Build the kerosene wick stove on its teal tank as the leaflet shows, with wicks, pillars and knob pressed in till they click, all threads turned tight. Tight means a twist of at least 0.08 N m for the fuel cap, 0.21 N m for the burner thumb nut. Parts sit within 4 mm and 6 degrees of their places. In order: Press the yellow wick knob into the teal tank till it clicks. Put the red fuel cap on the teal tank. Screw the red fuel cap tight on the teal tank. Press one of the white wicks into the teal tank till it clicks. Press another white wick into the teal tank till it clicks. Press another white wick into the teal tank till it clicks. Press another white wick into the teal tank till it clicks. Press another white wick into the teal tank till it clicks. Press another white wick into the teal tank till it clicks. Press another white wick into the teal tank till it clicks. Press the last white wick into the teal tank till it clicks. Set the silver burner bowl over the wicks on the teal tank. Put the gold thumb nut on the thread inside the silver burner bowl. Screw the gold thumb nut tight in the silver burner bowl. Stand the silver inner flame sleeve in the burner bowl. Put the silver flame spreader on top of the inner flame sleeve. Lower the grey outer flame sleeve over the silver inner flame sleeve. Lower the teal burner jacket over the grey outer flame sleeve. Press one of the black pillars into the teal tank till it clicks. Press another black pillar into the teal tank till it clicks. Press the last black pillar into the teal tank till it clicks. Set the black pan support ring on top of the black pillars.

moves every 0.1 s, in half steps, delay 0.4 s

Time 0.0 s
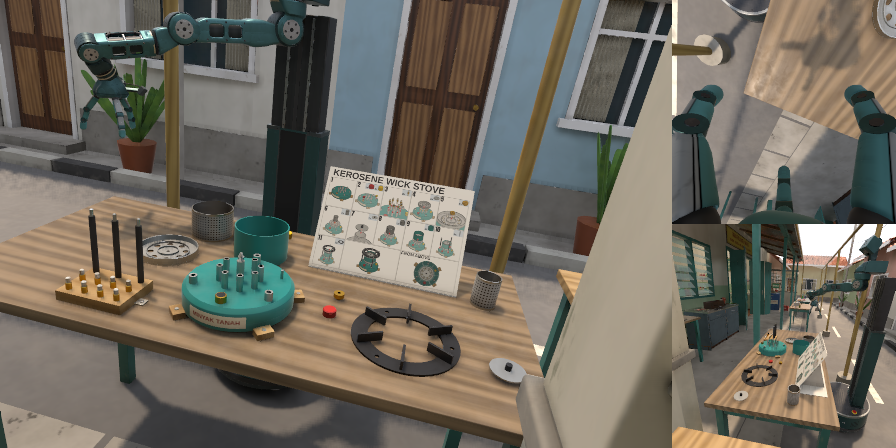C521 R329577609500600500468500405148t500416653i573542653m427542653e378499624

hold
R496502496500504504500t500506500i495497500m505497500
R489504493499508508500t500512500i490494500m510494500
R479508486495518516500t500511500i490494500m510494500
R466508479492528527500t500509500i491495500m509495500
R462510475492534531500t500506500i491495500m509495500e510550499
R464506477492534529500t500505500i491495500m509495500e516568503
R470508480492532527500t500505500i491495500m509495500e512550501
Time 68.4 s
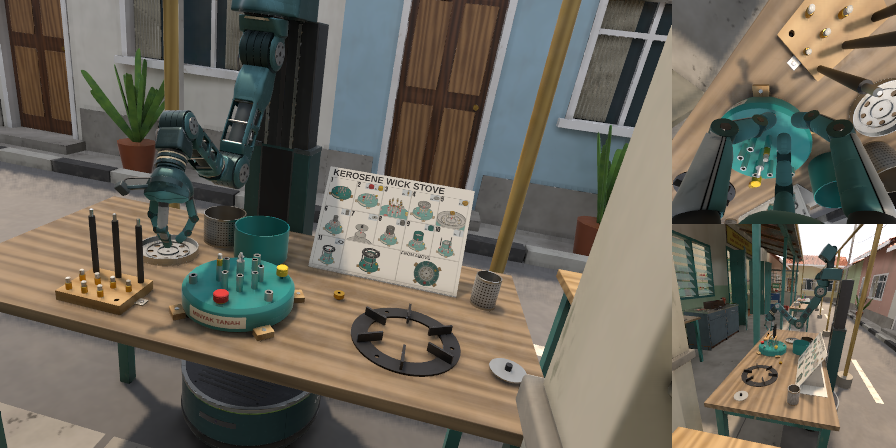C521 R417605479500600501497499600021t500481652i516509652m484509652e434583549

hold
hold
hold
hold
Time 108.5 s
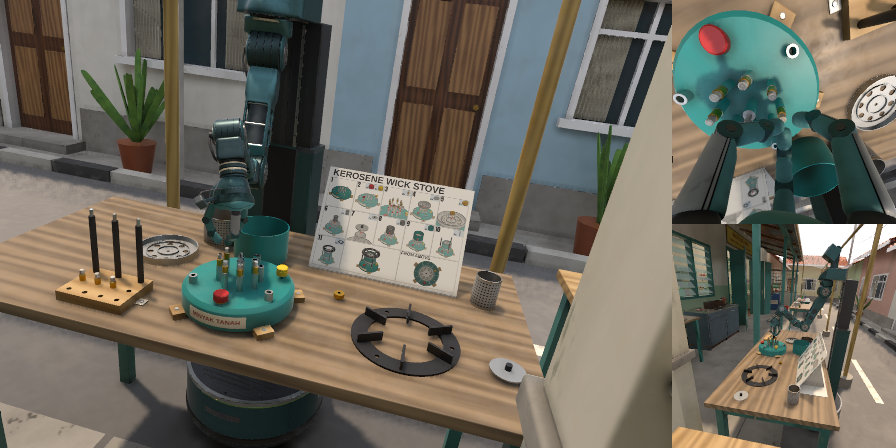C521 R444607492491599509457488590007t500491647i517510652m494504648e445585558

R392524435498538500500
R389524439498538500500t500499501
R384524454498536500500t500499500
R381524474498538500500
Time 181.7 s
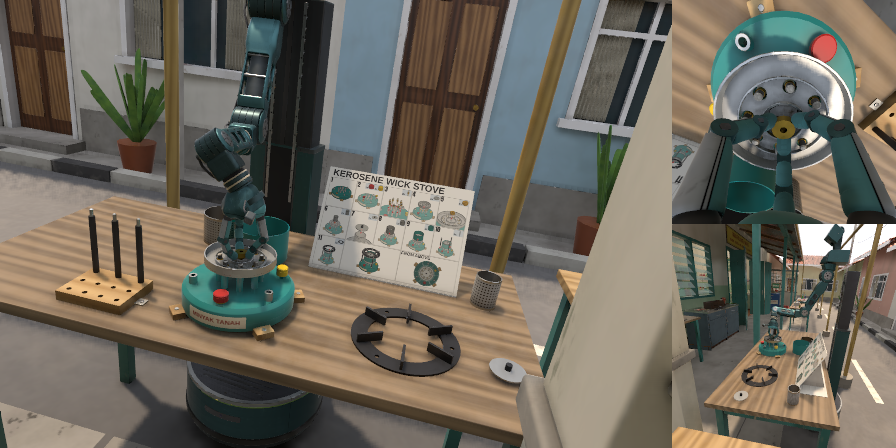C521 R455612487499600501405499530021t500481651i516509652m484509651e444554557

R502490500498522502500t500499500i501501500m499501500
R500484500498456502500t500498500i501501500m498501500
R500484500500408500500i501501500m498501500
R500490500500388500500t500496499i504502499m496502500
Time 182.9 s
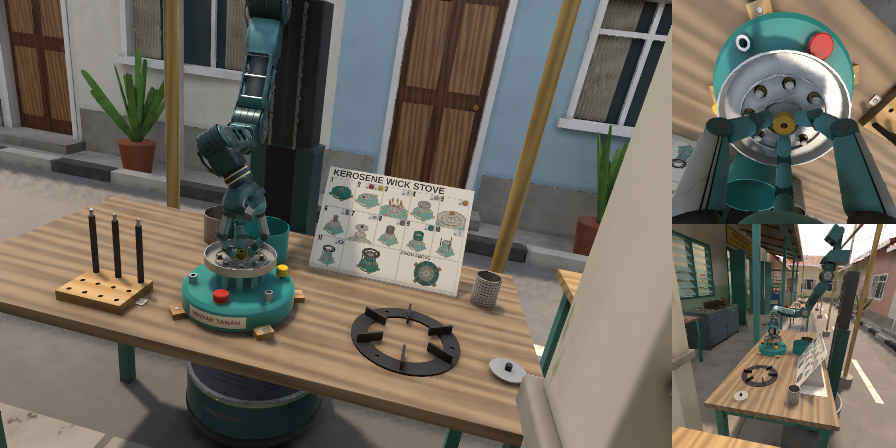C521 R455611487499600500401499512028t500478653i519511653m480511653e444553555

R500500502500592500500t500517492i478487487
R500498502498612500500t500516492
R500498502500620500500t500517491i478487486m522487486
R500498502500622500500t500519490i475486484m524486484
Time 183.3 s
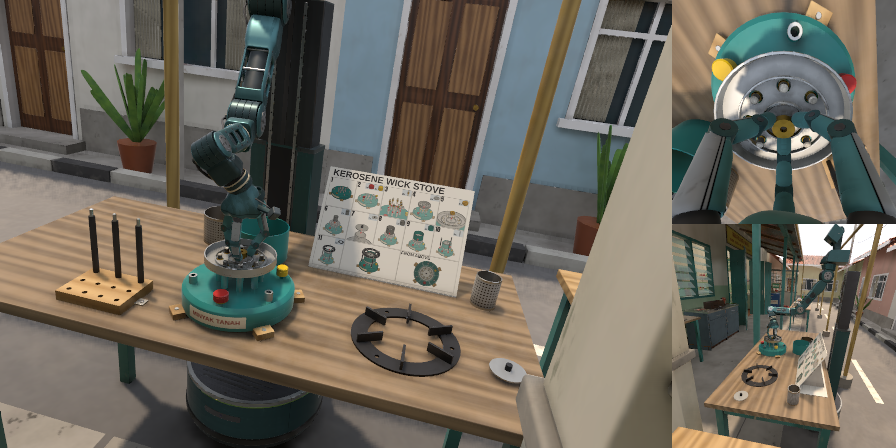C521 R455612487500600500408500461022t500481652i517510652m483510652e444547545

R500498502498622500500
R502498502498618500500t500515493i481489489m519489489
R502498502498608500500t500505498i493496497m507496497
R502498500498590500500t500499500i501500500m499500500
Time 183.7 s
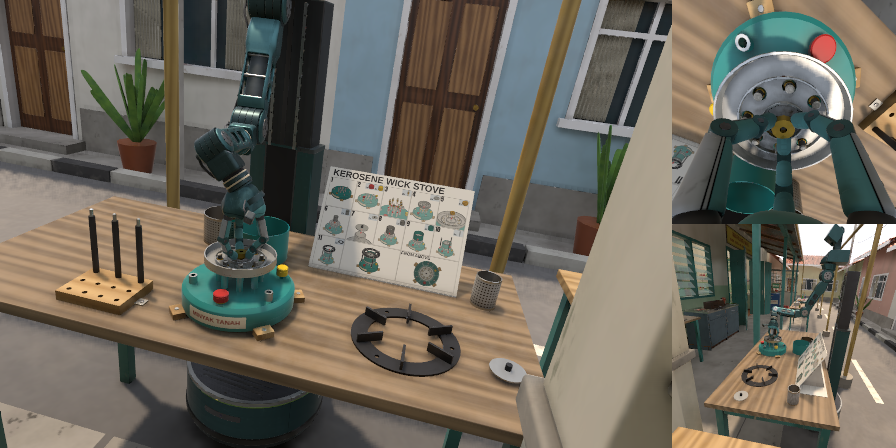C521 R454612487500600501405499530020t500481651i516509652m484509652e444554557

R502498500498554500500t500499500
R502498500498522502500t500499500i501501500m499501500
Rt500498499i501501499m498501499
Rt500495500i504503500m495503500
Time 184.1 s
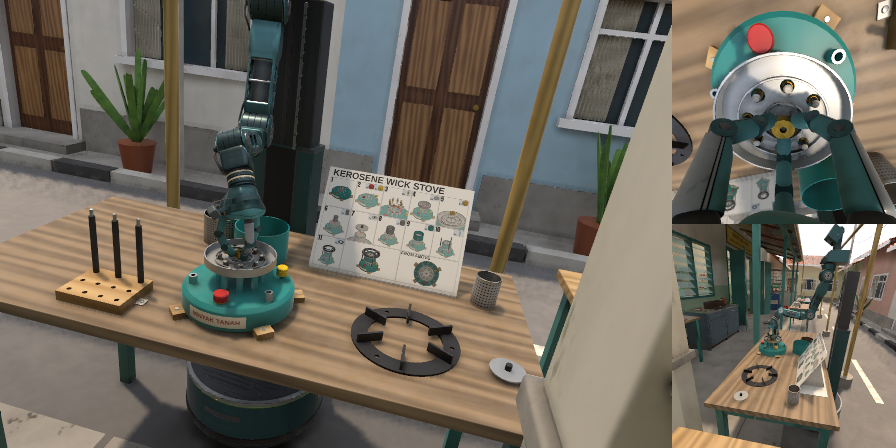C521 R454612487501600501457499590021t500481652i516509652m483510652e448558568

Rt500495500i505503499
R500498500500492500500t500496501i504502500
R500492500500464500500
R498486500502432500500
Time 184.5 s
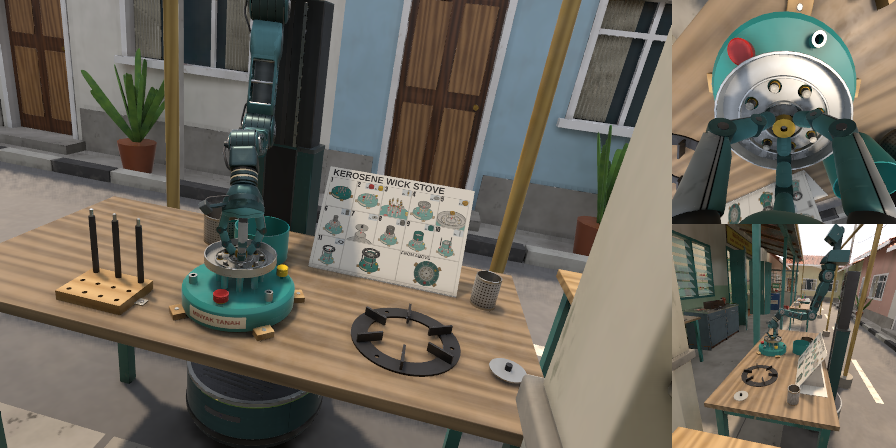C521 R455612487500600500480500598026t500479652i519511652m482511652e449559570

R498486498500402500500
R498492498500386500500
R500502498500380500500m499500500
R500508498500380500500t500503500i498499500m502499500
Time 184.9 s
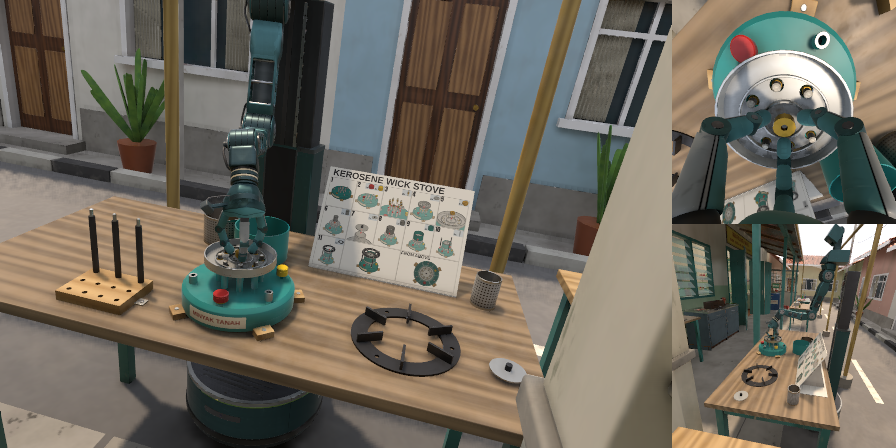C521 R455611487500600500470500596036t500473652i523513652m477513652e448558570

R500512498500380498500t500505500i493496500m504498500
R500512498502382498500t500505500i495497500
R500508500502394500500t500505500m504498500
R500502500500422500500t500505500i497498500m504498500
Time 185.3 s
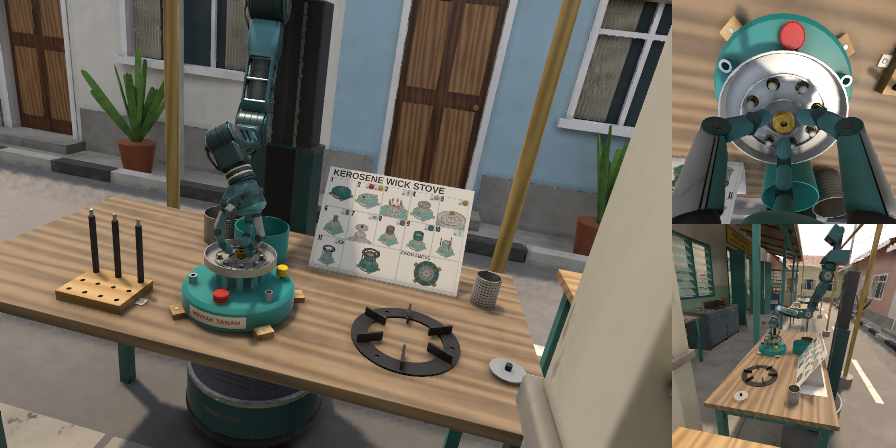C521 R455610487499600500413499550037t500473652i523513652m477513652e445556561

R500500500500486500500t500501500i501500500m504498500
R500500500500550500500t500504498i496497498m504498498
R498500502500594500500t500510495i488493494m512493494
R500500502500614500500t500512494i486492493m514492492
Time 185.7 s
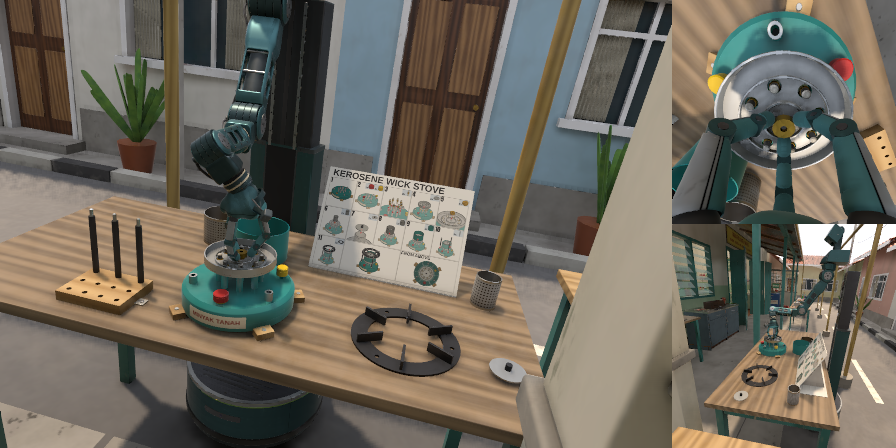C521 R455612487500600500404500472027t500479652i519511652m481511652e444548547

R500500502500622500500t500513494i484491491m516491491
R500498502500622500500t500515493i482490490m518490490
R500498502498622500500t500517492i480488488m520488488
R502498502498618500500t500513494i485491491m515491491
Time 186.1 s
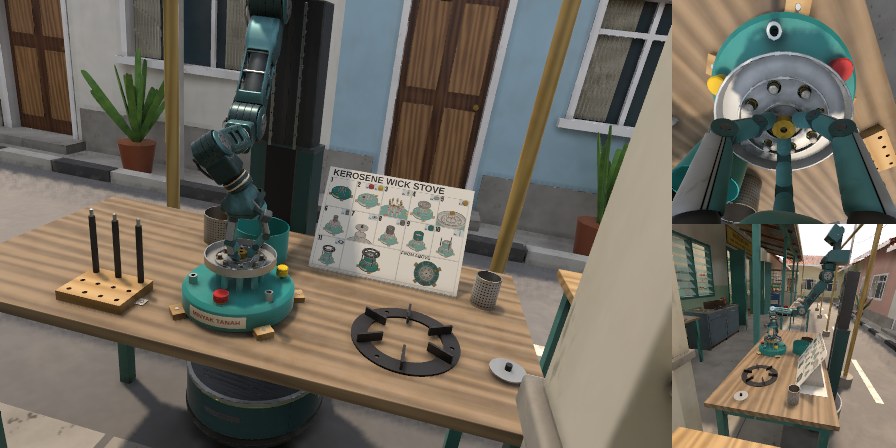C521 R455612487499600500400500491022t500481652i517510652m483510652e444550551

R502498502498606500500t500504498i496497498m505497498
R502496500498578500500t500499500i501500500m499500500
R502490500498514502500t500498500i501501500m499501500
R502484500498450502500t500498500i501501500m498501500
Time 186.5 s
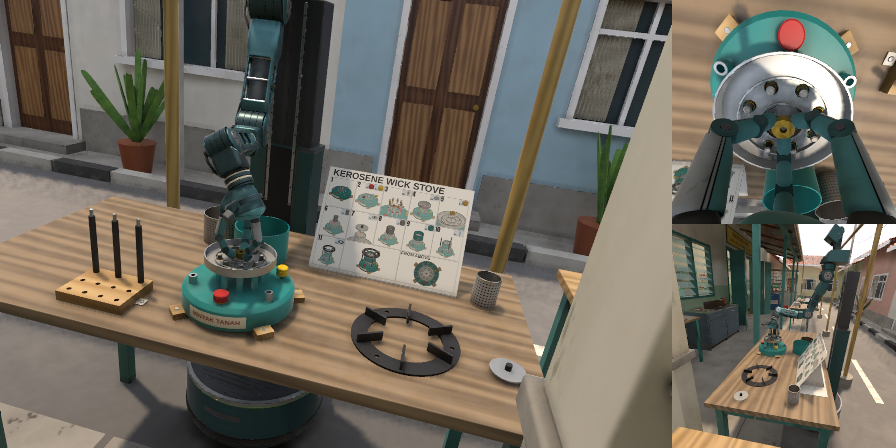C521 R454612487500600501427499568021t500481652i516509651m484509652e446557564

R500484500500406500500t500498500i501501500m498501500
R498492500500388500500t500496500i504502500m496503500
R498500498500380500500t500495500m496502500
R498508498500378500500t500503501i498499501m502499501
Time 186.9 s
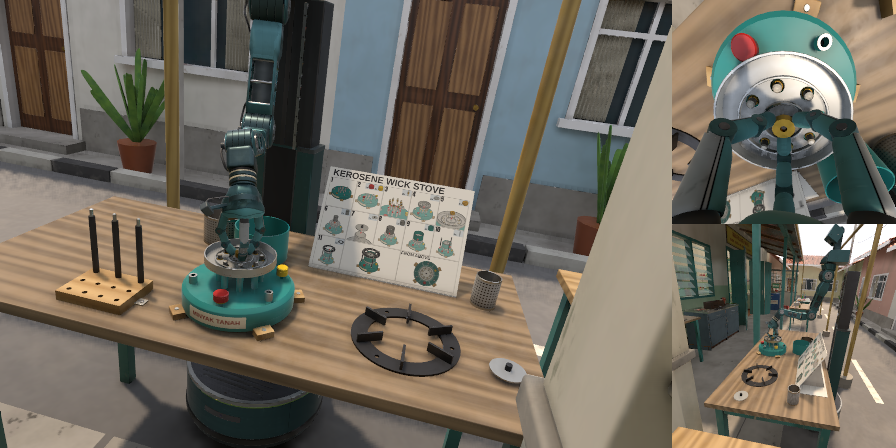C521 R455612487501600501469499595025t500479652i518511652m482510652e448558569

R500512498500380500500
R500512498500382498500t500505500i496498500
R500508498502394498500i499499499m501499499
R500502498502422500500t500509496i490494495m510494495
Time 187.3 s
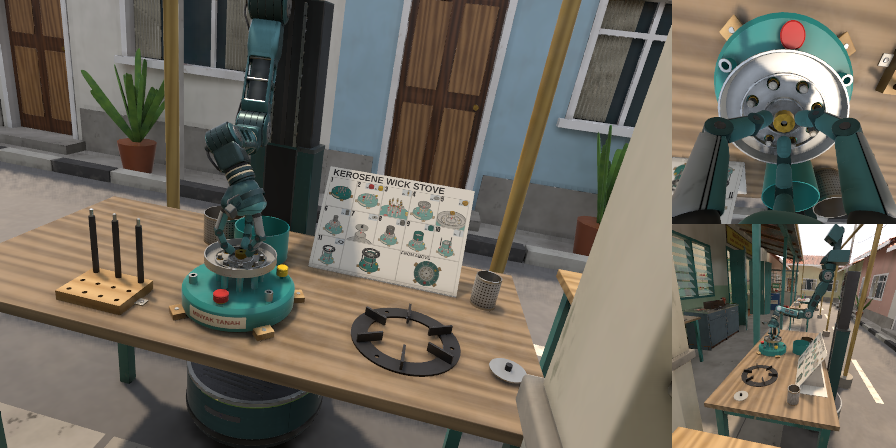C521 R455610487499600500413499550033t500475652i521512652m479512652e445556562

R500500500500488500500t500516492i481489489m519489489
R500500500500550500500t500519491i477487487m523487487
R500498502500596500500t500515493i483490491m518489490
R500498502500614500500
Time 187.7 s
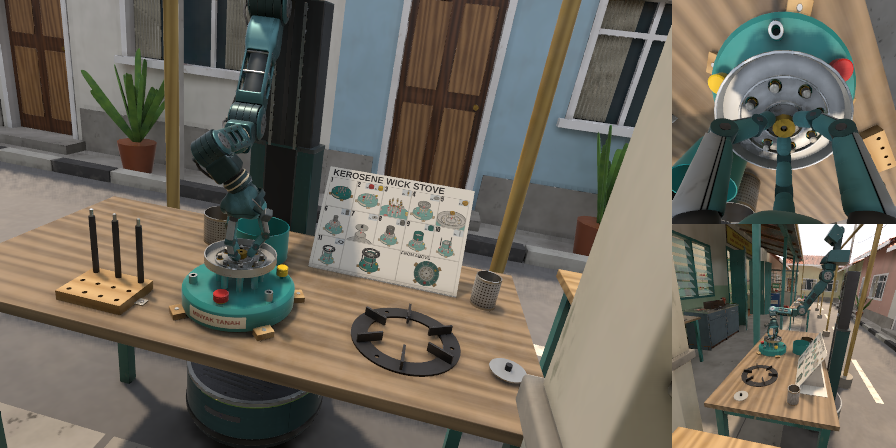C521 R455612487500600500404500471025t500479653i519511653m482511653e444548547

R500498502500622500500t500516493i482490490m519489489
R500500502500622500500t500518492i479488488m522487487
R500500502498620500500t500520490i477487486m524486485
R500498502498618502500t500515493i482490490m518489490
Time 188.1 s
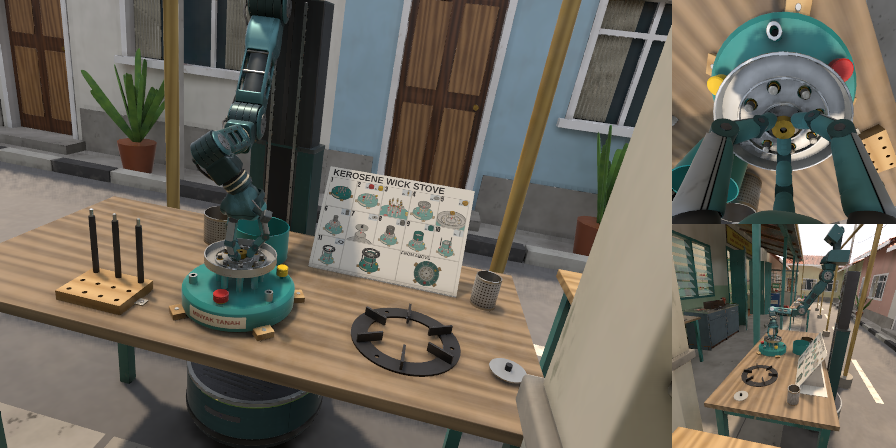C521 R455612487500600500400500491021t500481652i516509651m483510652e444550550

R500498502498606502500t500504498i495497498m506497498
R502496502498578500500t500499500i501500500m499500500
R502490502498514500500t500499500i501501500m499501500
R502486500500450500500t500499500i501501500m498501500
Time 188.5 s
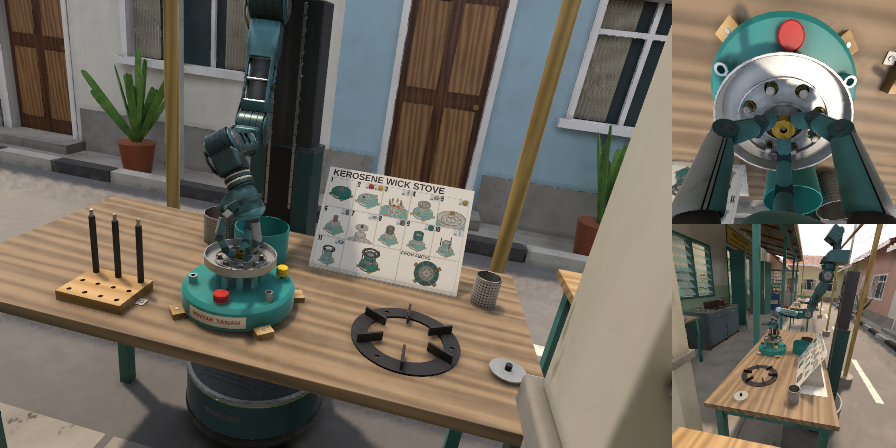C521 R454612487500600501427499569020t500482652i516509651m484509652e446557564

R500486500500406502500t500498499i501501499
R498492500500386500500t500494499i504502499m495503500
R498500498500380500500i504503500
R498508496500380500500t500504500i498499501m503498500
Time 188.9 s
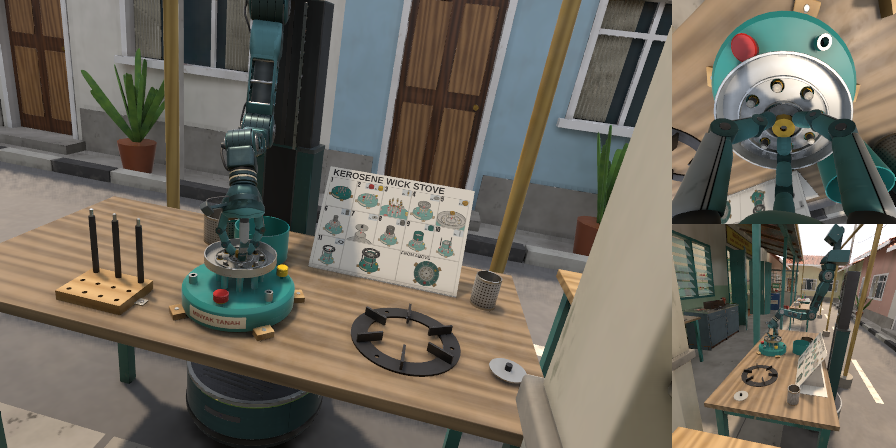C521 R455612487501600501469500595025t500479653i518511652m482510652e448558570

R500512498500380500500t500504501i497499501m504498501
R500512498500382498500t500504500i497498500m504498500
R500508500502394498500t500504500i496498500m504498500
R502502500502422498500t500506498i493496497m508496497
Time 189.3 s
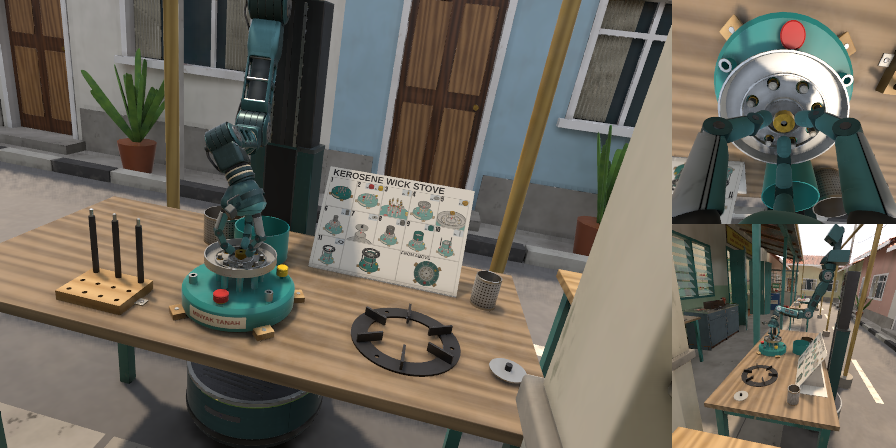C521 R455610487499600501413499550034t500474652i521512652m479512652e445556561

R500500500500486500500t500513494i484491491m516491491
R500500500500550502500t500517491i477487486m523487485
R500498500500596502500t500513494i483490491m519489489
R498498502500614500500
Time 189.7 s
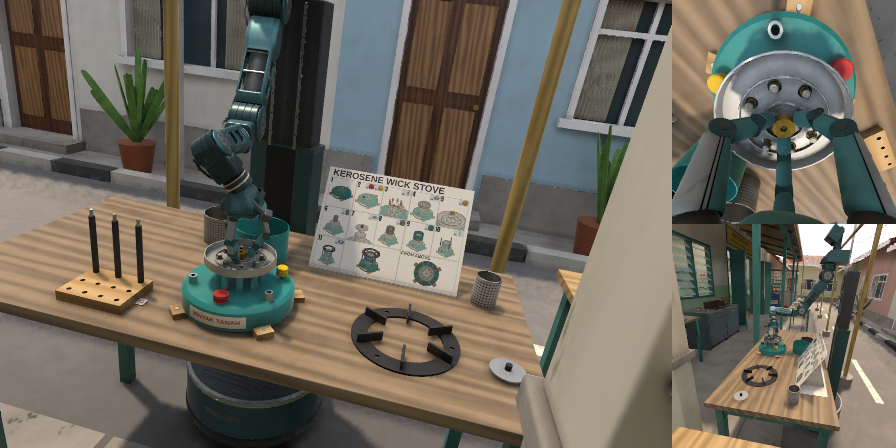C521 R455612487500600500404500472025t500479652i519511652m482510653e444548547

R498498502498620500500t500513493i482490490m519489488
R500498502498622500500t500516492i479488487m522487486
R500498502498622500500t500518490i477487485m524486484
R500498502498618500500t500513494i483490490m518489489
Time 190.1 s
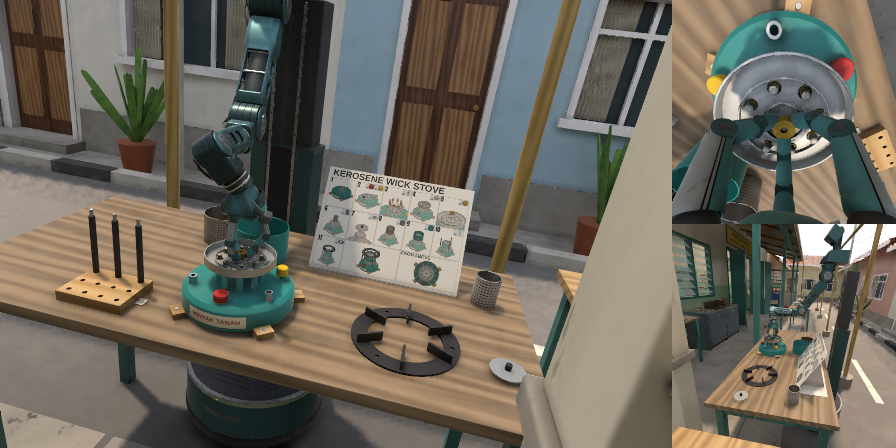C521 R455613487499600501400499491021t500482651i516509651m484509652e444550550

R500498502498606500500t500504499i495497498m506497498
R500496502498578500500t500499500i501500500m499500500
R502490502498516500500t500499500i501501500m499501500
R500484500500452502500t500498499i501501499m498501499
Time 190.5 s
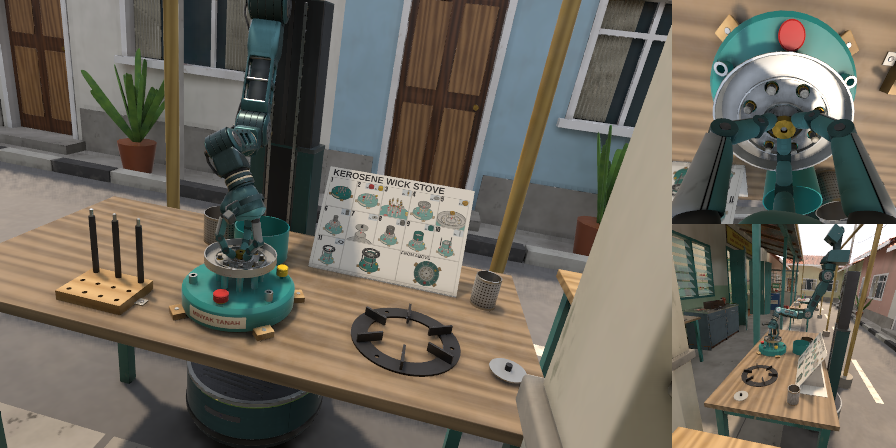C521 R455613487500600501427499568020t500482651i516509651m484509652e446557564

R500484500500406502500t500498499i501501499
R498492500500386500500t500495500i504502500m495503500
R498502498500380498500m495503501
R498508498500378500500t500502501i499499501m502499501
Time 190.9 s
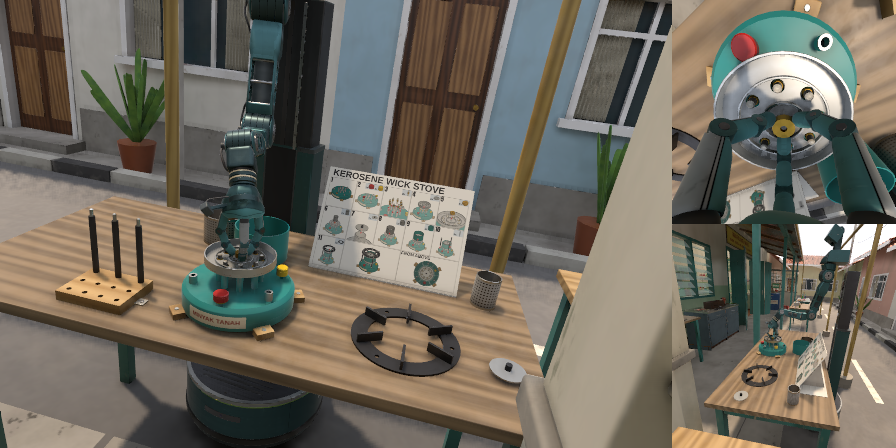C521 R455612487501600500469500595025t500479652i519511652m483510652e448558570

R500512498500378500500
R502512498500382500500t500504500
R502506498500396498500t500505500i496498500m504498500
R500502500502424498500t500503499i496498498m504497498
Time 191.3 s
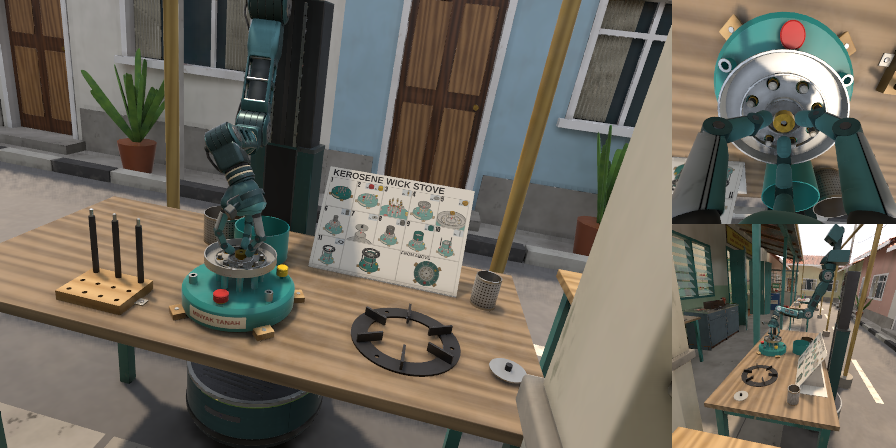C521 R455610487500600501414499550033t500475652i521512652m479512652e445556561

R500500500502486500500t500509496i488493494m513493493
R500500500500550502500t500516491i480488487m522487486
R498500500498594500500t500517491i479488487m522487486
R498498500498614500500t500513494i484491491m518489489
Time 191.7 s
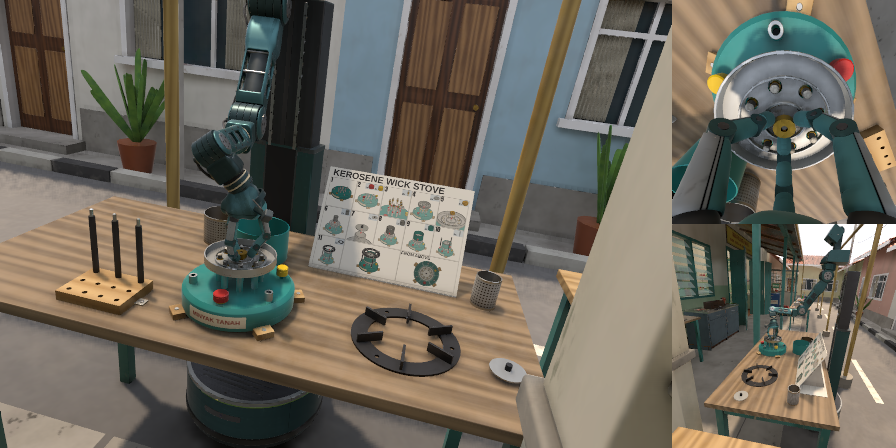C521 R455612487500600500404499472025t500479652i519511653m482510653e444549548

R498498502500620500500t500513494i483490491m519489489
R500498502500622500500t500515493i481489489m522487487
R500498502498622500500t500517491i478487487m524486485
R500498502498620500500t500513494i483490491m518489490
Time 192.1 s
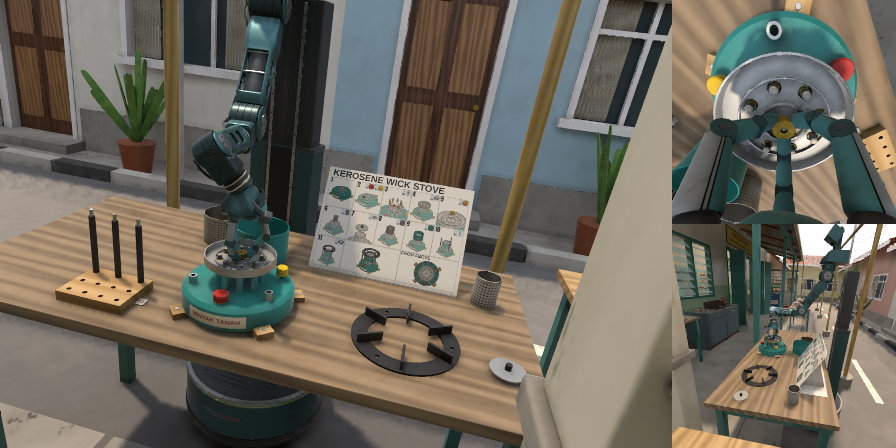C521 R455613487499600500400499491020t500482651i516509651m484509652e444550551

R500498502498606500500t500504499i495497498m506497498
R500498502498586500500t500499500i501500500m499500500
R500498500498550502500t500499500i501501500m499501500
Rt500498499i501501499m499501499
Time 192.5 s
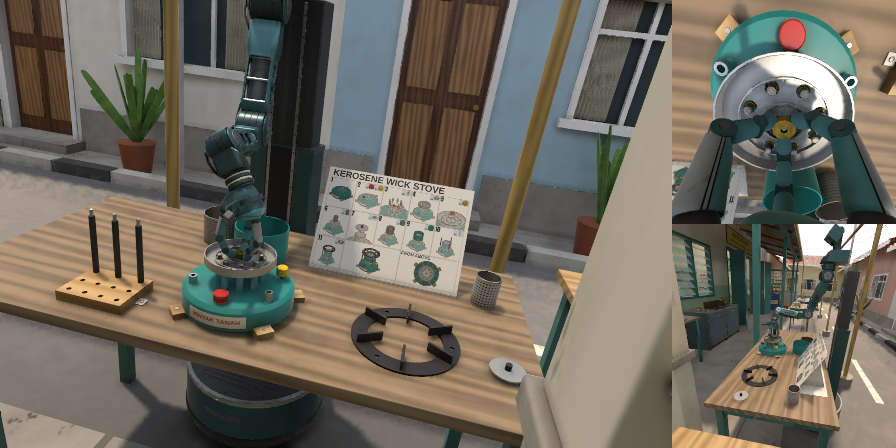C521 R455613487500600501427499568020t500482651i516509651m484509652e446557564

Rt500498499i502501499m498501499
R500500500500500500500t500495500i504502500m495503500
Ri504503501
R500498502500490500500t500496501
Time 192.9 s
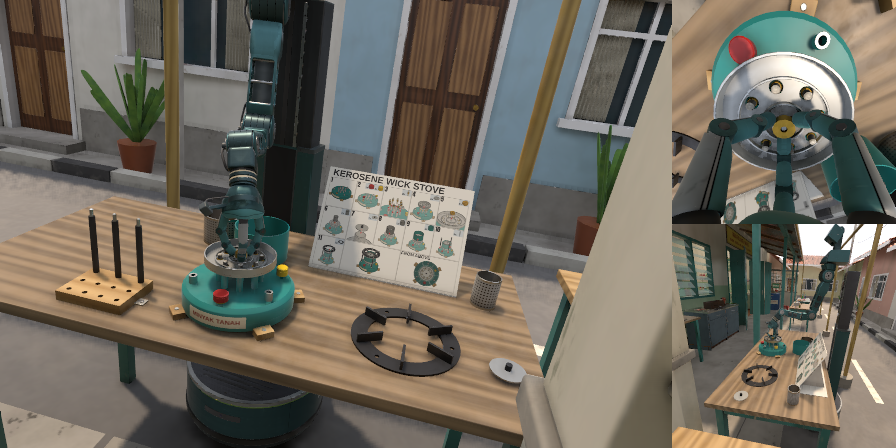C521 R455612487501600500478500598025t500479652i518510652m482510653e449558570

R500490502500462500500
R500486500500428500500t500497501
R498486498500400500500t500499500
R498494498500386500500
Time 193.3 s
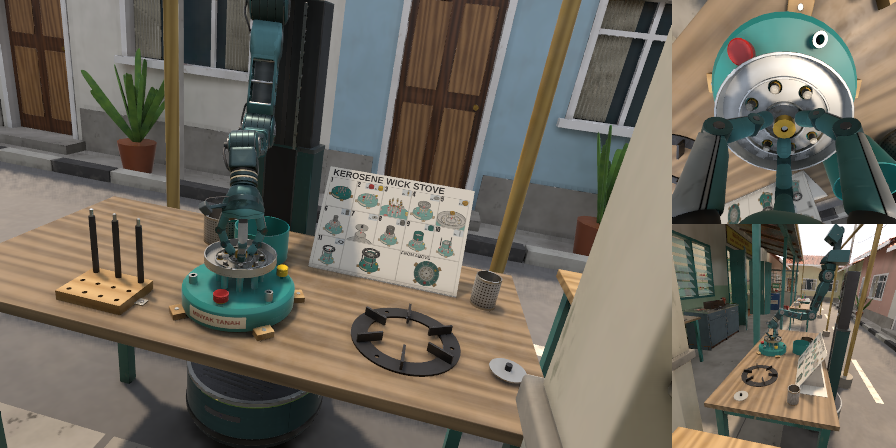C521 R455612487500600500479500598033t500476651i521512652m478513652e449558570

R498502498500380500500
R500508498500380500500t500503500i497498500m503498500
R500512498500378500500t500509500i496498500m504498500
R500512498500382498500t500506500m504498500
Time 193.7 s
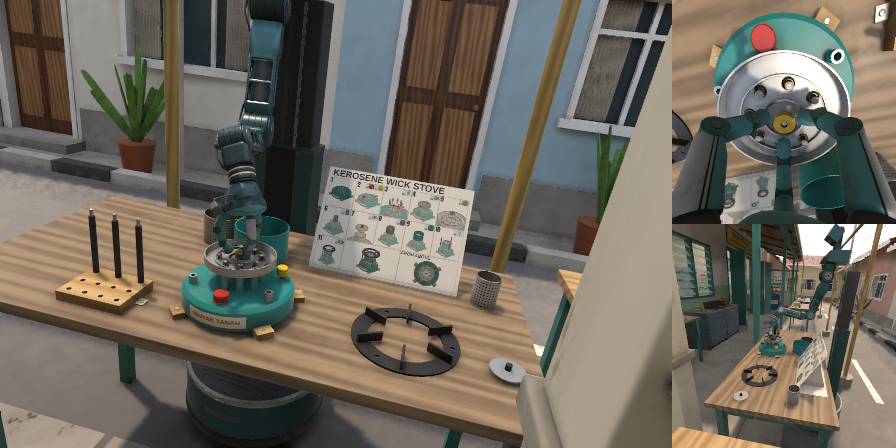C521 R455610487500600501440499580037t500473652i523513652m477513652e447557567

R500506500502396498500t500504500i496498500m504498500
R502502500502430500500t500499500i496498500m504498500
R500500500500494500500t500501500i499500500m501499500
R500500500500556500500t500509496i490494494m511494494
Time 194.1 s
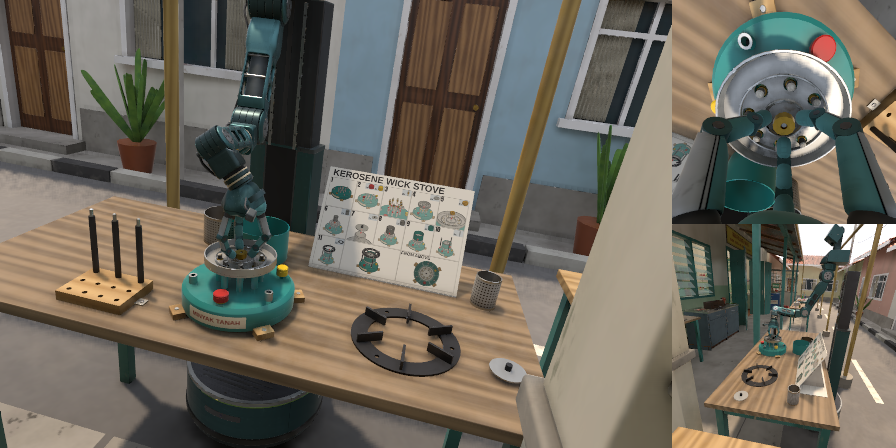C521 R455611487499600500400499508031t500476652i521512652m479512652e444552554

R498500502500598500500t500516493i482490489m519489489
R500500502500614500500
R500498502500620500500t500516492i481489489m520489488
R500498502500622500500t500518491i479488487m522487486
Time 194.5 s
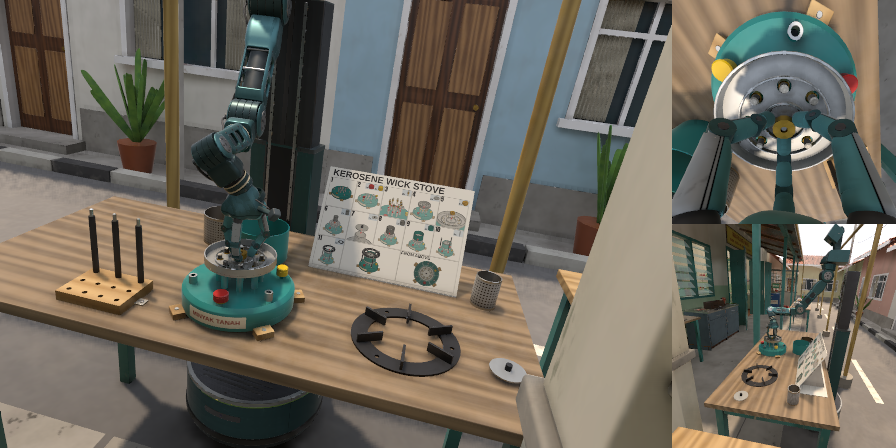C521 R455612487500600500408500462025t500479652i518510652m482511653e444547546

R500498502498624500500t500519490i477487485m524486484
R500498502498618502500t500512494i485491492m516491491
R500498502498604500500t500503499i496498499m504498499
R502494502498574500500t500499500i501500500m499500500
